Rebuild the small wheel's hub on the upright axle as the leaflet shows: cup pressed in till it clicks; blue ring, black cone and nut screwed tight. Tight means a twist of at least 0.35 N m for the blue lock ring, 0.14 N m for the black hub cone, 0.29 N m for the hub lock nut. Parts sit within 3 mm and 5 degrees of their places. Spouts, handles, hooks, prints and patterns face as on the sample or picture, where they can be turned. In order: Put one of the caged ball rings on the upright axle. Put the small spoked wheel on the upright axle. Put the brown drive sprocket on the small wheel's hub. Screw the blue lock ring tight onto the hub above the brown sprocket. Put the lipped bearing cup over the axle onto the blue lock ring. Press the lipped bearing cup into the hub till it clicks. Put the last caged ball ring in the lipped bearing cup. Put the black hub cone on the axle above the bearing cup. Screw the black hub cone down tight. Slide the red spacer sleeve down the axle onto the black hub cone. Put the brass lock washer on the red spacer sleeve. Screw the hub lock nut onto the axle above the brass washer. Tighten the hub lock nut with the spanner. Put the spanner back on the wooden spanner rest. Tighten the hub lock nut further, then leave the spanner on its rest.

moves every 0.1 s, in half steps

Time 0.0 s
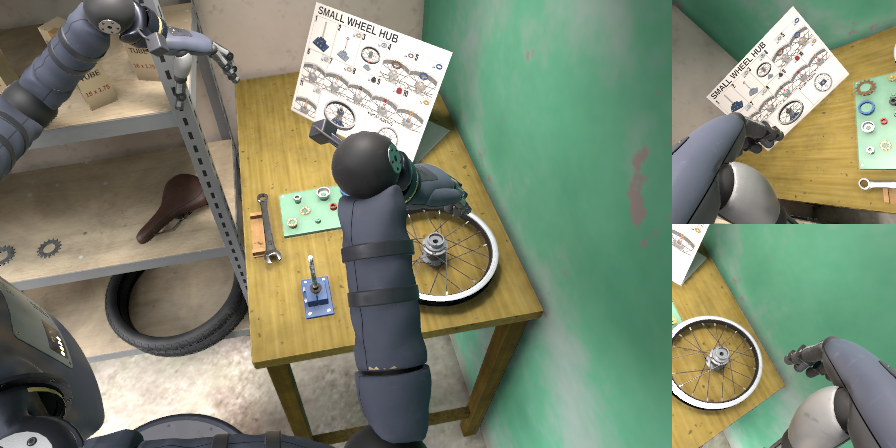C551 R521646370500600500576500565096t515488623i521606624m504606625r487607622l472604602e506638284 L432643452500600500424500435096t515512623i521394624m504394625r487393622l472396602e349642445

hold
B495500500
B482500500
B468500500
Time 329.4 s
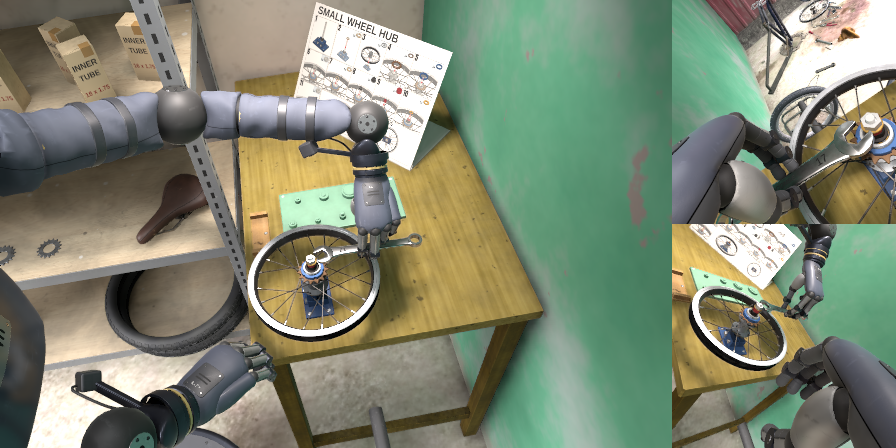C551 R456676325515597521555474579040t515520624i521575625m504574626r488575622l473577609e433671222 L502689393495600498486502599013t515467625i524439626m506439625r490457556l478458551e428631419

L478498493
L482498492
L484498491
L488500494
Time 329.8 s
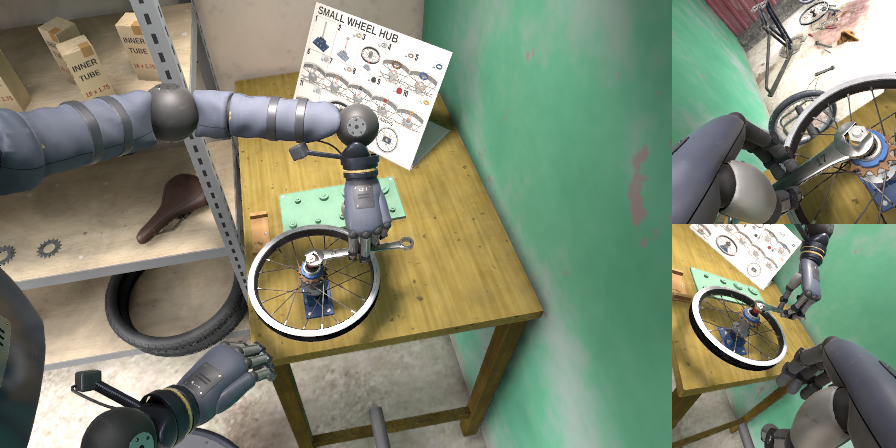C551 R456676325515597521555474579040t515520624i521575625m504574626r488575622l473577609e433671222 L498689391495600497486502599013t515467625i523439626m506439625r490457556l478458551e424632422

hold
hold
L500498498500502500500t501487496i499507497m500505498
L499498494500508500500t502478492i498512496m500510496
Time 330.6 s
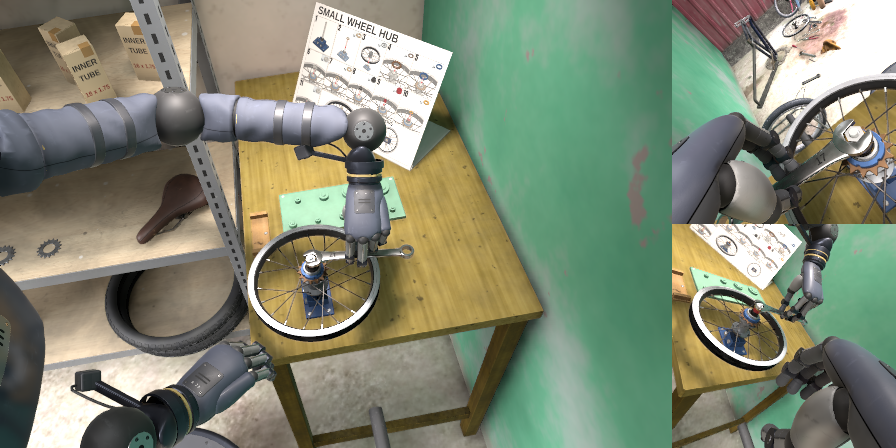C551 R456676325515597521555474579040t515520624i521575625m504574626r488575622l473577609e433671222 L498689389494600498499502600011t515466624i524440625m506441625r490457556l478458551e427632419

L501498487500516500500e516492490
L501498485500516500500
L500498484500516500500m500511495
L498498484500516500500
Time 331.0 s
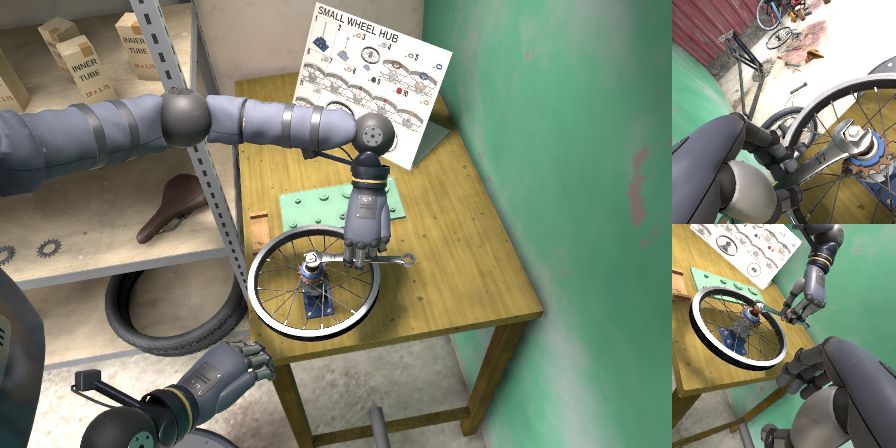C551 R456676325515597521555474579040t515520624i521575625m504574626r488575622l473577609e433671222 L499689386494600498511502599011t516467625i524440625m506441625r490457556l478458551e431631417

L499498486500516500500
L498498484500516500500
L496498484500516500500
L496498484500516500500
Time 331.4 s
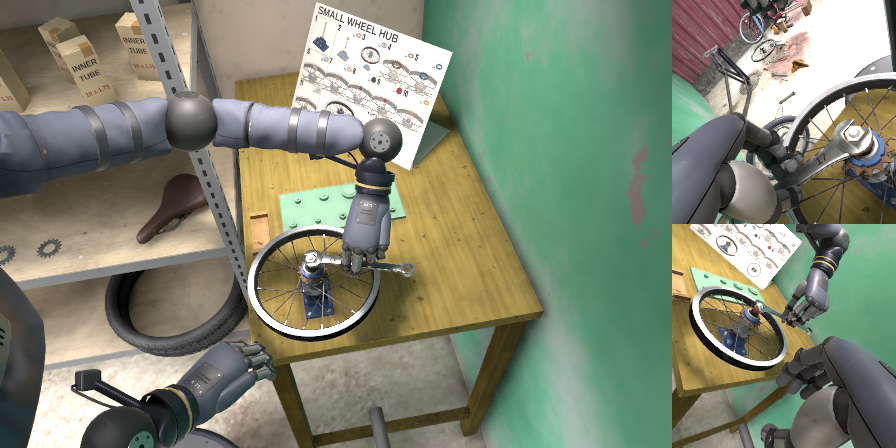C551 R456676325515597521555474579040t515520624i521575625m504574626r488575622l473577609e433671222 L498689384494600499522502597011t516467625i524440625m507441625r490457556l478458551e434631415

L496498484500516500500
L496498484498518500500
L496498484498518500500
L495498487500516500500
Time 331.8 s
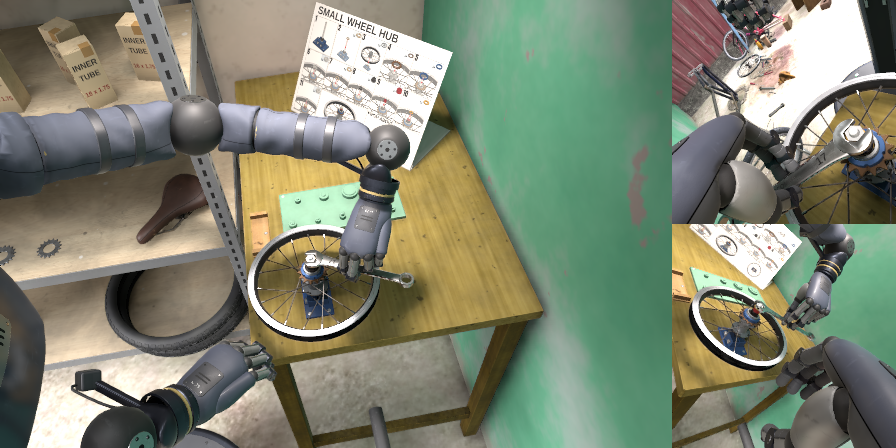C551 R456676325515597521555474579040t515520624i521575625m504574626r488575622l473577609e433671222 L498689381494600499535503594011t516467625i524440625m507441625r490457556l478458551e436631412

L495498487500516500500
L494498485500516500500
L494498485500516500500
L493498485500518500500
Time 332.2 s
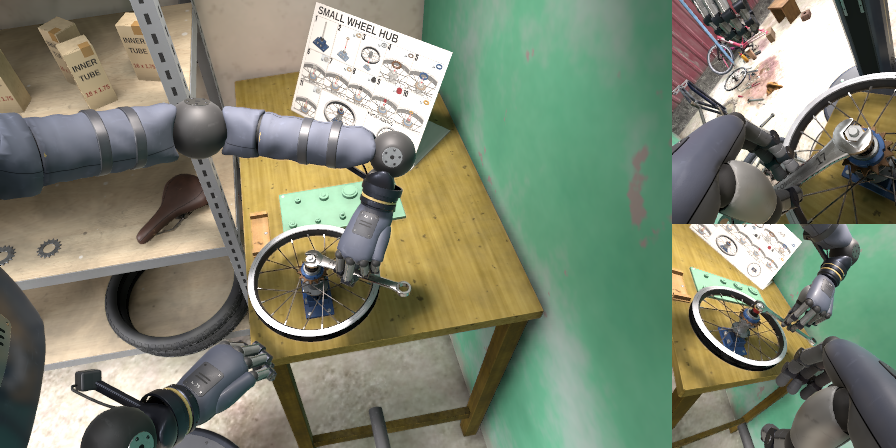C551 R456676325515597521555474579040t515520624i521575625m504574626r488575622l473577609e433671222 L497689379494600500545503589011t516467625i524440625m507441625r490457556l478458551e438631410

L493498485500516500500
L493498485500516500500
L493498485500516500500
L491498488500518502500
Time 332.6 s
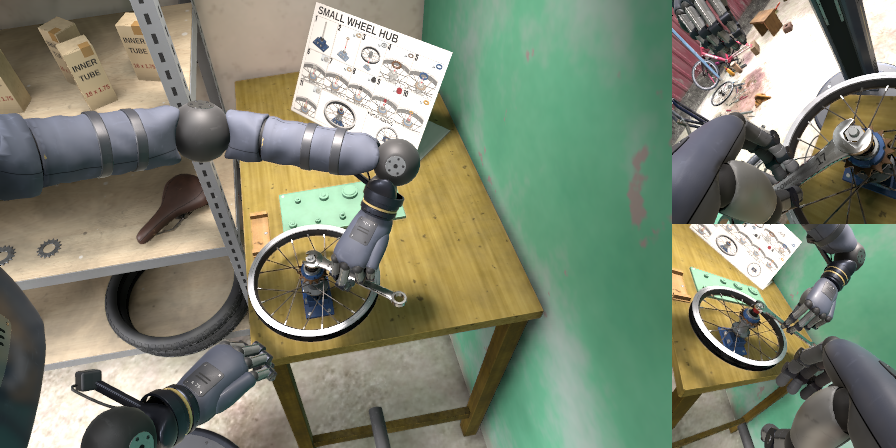C551 R456676325515597521555474579040t515520624i521575625m504574626r488575622l473577609e433671222 L496689377494600501556502583011t516467625i524440625m507441625r490457556l478458551e440631408

L491498488500518502500
L491498488500516500500
L491498488498516500500
L489498488498516500500
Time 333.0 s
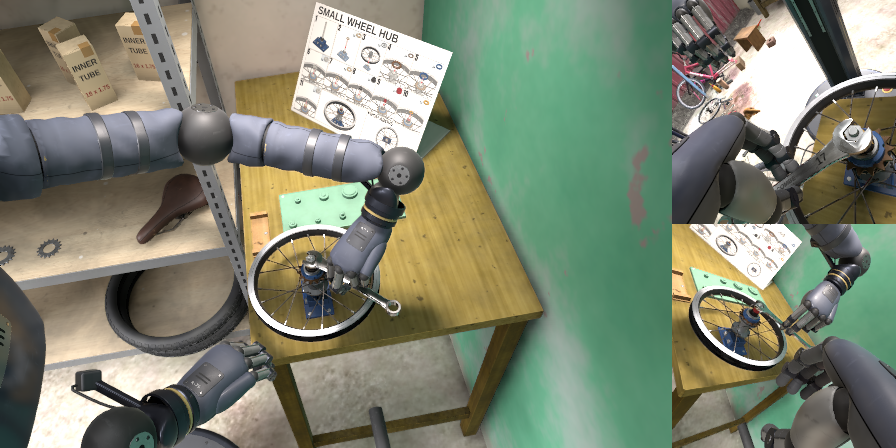C551 R456676325515597521555474579040t515520624i521575625m504574626r488575622l473577609e433671222 L495689375494600501565503576011t516467625i524440625m507441625r490457556l478458551e442631406

L489498488500516500500
L489498488500518500500
L489498488500518500500e505494497
L487498489500516500500
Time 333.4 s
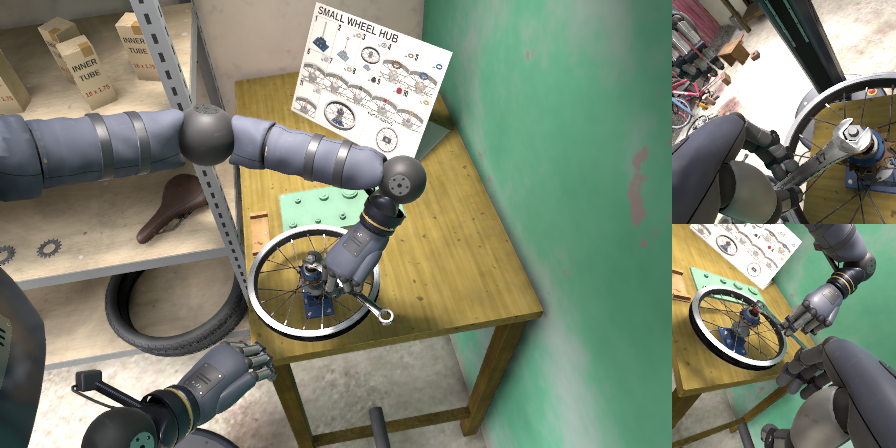C551 R456676325515597521555474579040t515520624i521575625m504574626r488575622l473577609e433671222 L493689373495600502574503567011t516467625i524440625m507441625r490457556l478458551e443630405

L487498489500516502500
L487498489500516502500
L488498491500516500500
L488498491500516500500
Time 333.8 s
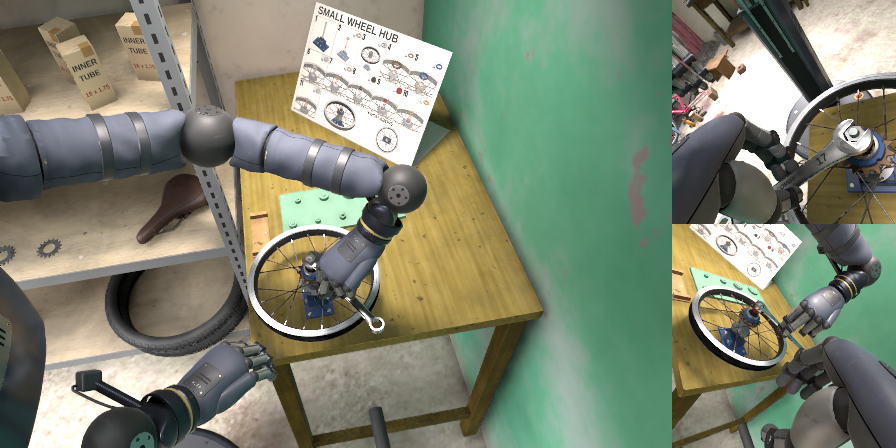C551 R456676325515597521555474579040t515520624i521575625m504574626r488575622l473577609e433671222 L491689371495600503582503558011t516467625i524441625m507441625r490457556l478458551e443630404

L488498493500514500500
hold
Lt502471488i497513495m499510496
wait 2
L498500499
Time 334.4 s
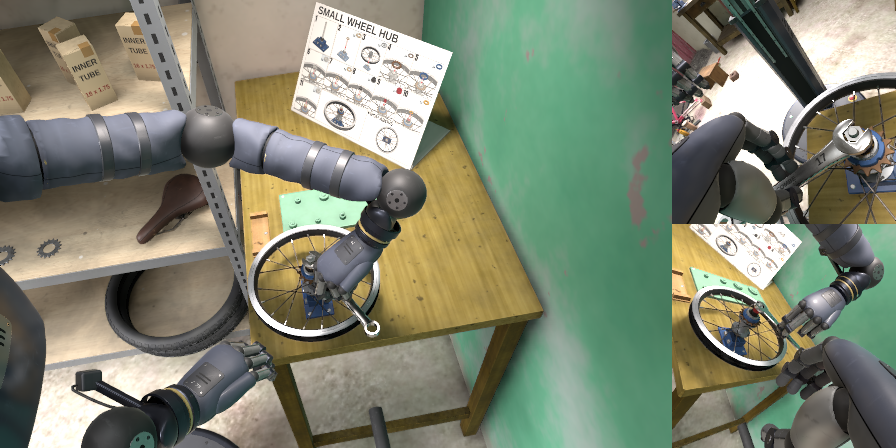C551 R456676325515597521555474579040t515520624i521575625m504574626r488575622l473577609e433671222 L491689371495600503584502554011t515467625i523440625m507441625r490457556l478458551e443630403

L498500499500498502500
L498498500500496502500
L500498500500496500500
L500498500500496500500
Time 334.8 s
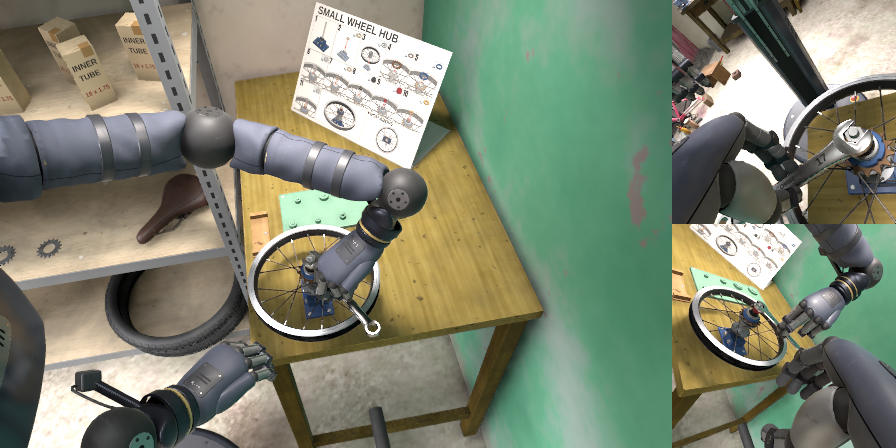C551 R456676325515597521555474579040t515520624i521575625m504574626r488575622l473577609e433671222 L491689371494600503583503556011t515467625i523440625m507441625r490457556l478458551e444630403

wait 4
L498498499
hold
L498498499
hold
hold
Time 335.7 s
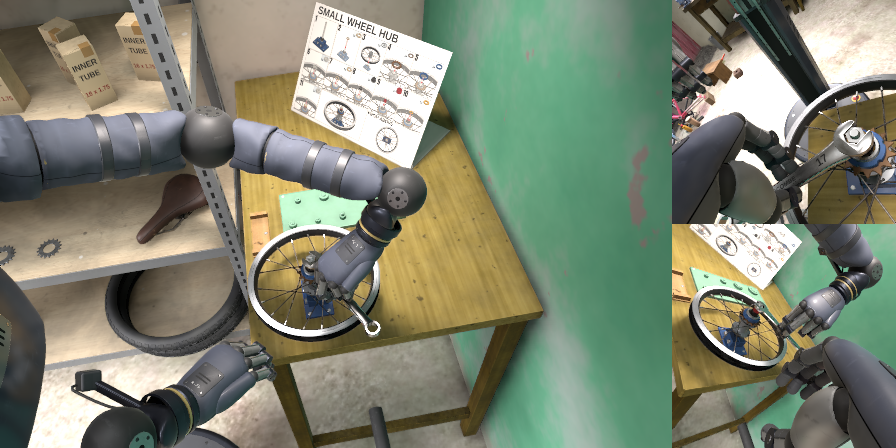C551 R456676325515597521555474579040t515520624i521575625m504574626r488575622l473577609e433671222 L491689371494600503583503556011t515467625i523440625m507441625r490457556l478458551e443630403

L500498500500496500500t502474490i499512496m499510495
L502498501500494500500t501478492i499510497m499508496
L502498501500494500500t500481494i499508498m499506497
L502498501500494500500t500484494i499507497
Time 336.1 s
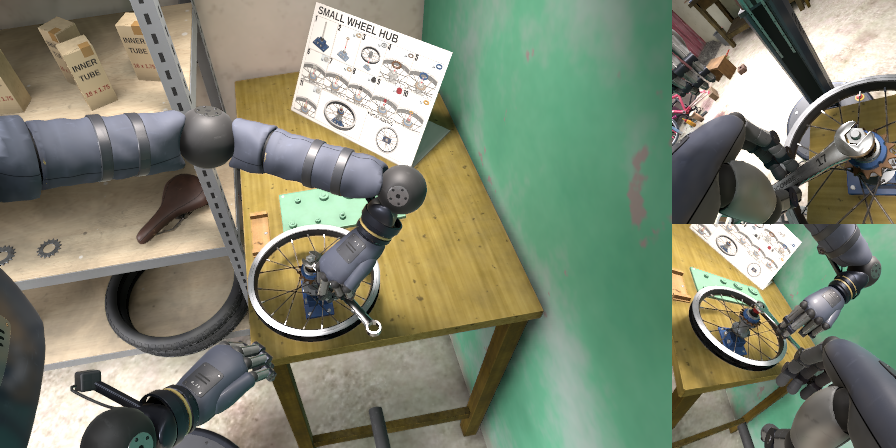C551 R456676325515597521555474579040t515520624i521575625m504574626r488575622l473577609e433671222 L491689371494600503580503560012t515466625i524439626m506440626r490457556l478458551e443630403

Lt500485495i499507497m500506497
Lt501487496i499507498
Li499506498m500505498
Lt501488496
Lt501489497i499506498
L503498497
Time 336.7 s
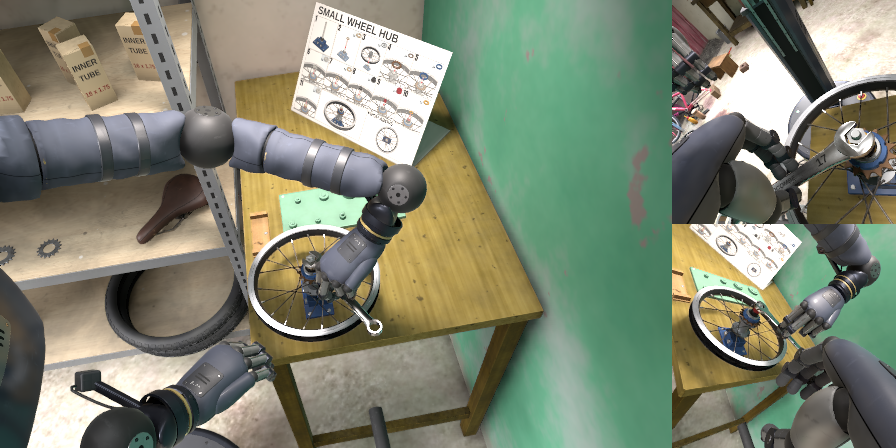C551 R456676325515597521555474579040t515520624i521575625m504574626r488575622l473577609e433671222 L491689371494600503580503561012t515467625i524439625m506439626r490457556l478458551e443631404

L509498494
L512498491
L514500489
L517498486
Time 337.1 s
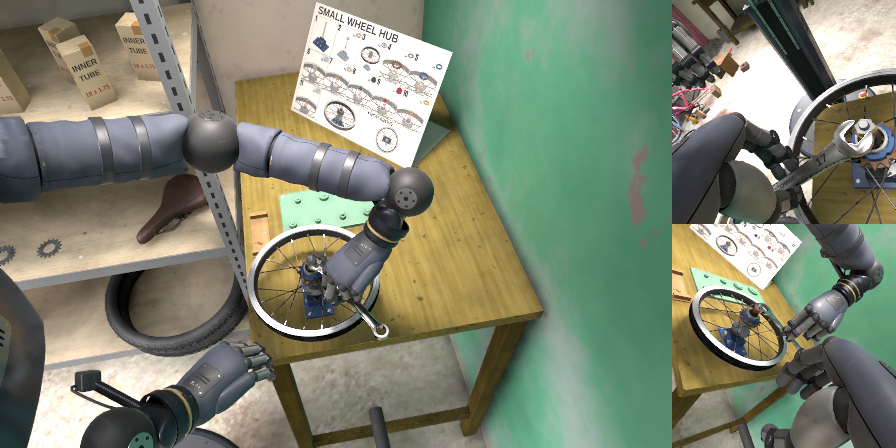C551 R456676325515597521555474579040t515520624i521575625m504574626r488575622l473577609e433671222 L494689369494600503580503561012t515467625i524439625m506439626r490457556l478458551e445630401

L519498485
L512498491
hold
L500498500500500498500
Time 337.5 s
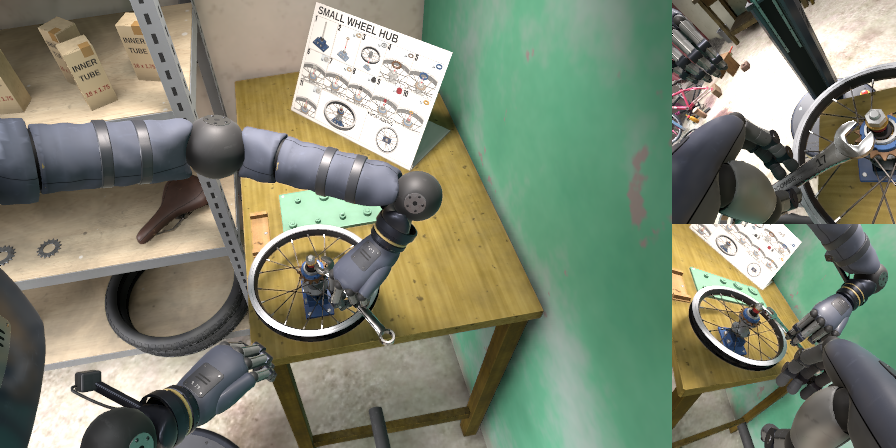C551 R456676325515597521555474579040t515520624i521575625m504574626r488575622l473577609e433671222 L497689367494600503580503560012t515467625i524440625m506439626r490457556l478458551e448630397

hold
hold
hold
hold
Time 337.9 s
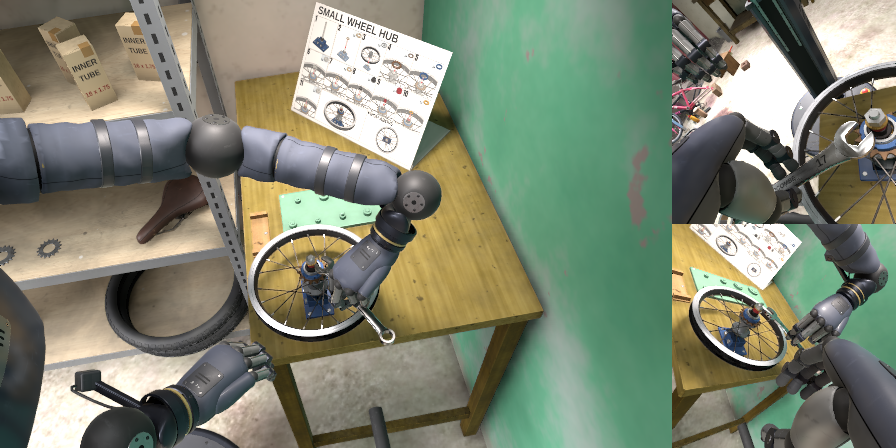C551 R456676325515597521555474579040t515520624i521575625m504574626r488575622l473577609e433671222 L497689367495600502580503560012t515467625i524440625m506439626r490457556l478458551e448630397

L506500507500490500500
L513500513500480500500
L519498520500472500500
L521498522501468498500
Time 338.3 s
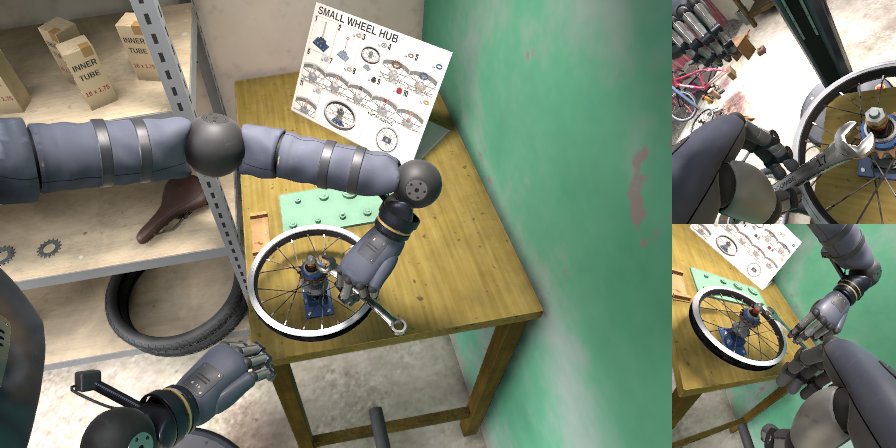C551 R456676325515597521555474579040t515520624i521575625m504574626r488575622l473577609e433671222 L500689371494600502569503573012t515467625i524440625m506439626r490457556l478458551e447630398

L522498524501466498500
L520498526502466500500
L517498529500466500500
L513498530500466500500e489494523
